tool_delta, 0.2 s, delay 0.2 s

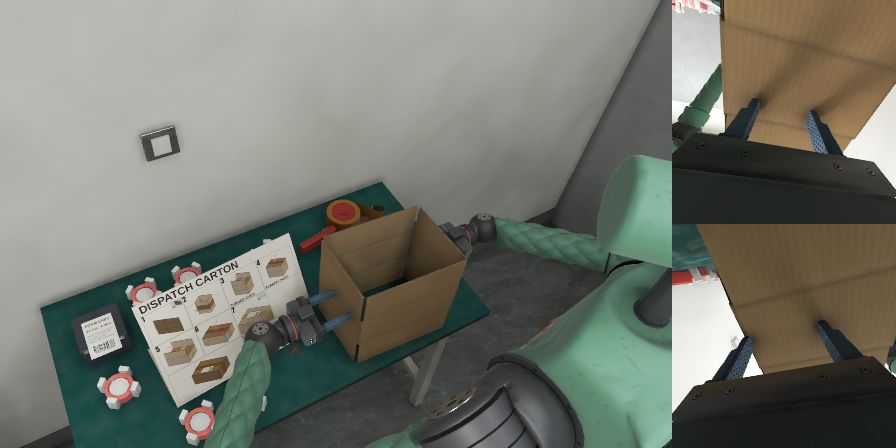R 312 1220 958, -87 0 -50, 50 -1 -87, 90. L 66 1190 763, 87 0 49, -49 0 87, 66. Base. Camera 1375, 4 75 65, 100 -5 0

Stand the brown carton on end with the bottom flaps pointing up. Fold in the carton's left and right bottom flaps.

R502487503501500499499 L501486504501500500500 B500500500
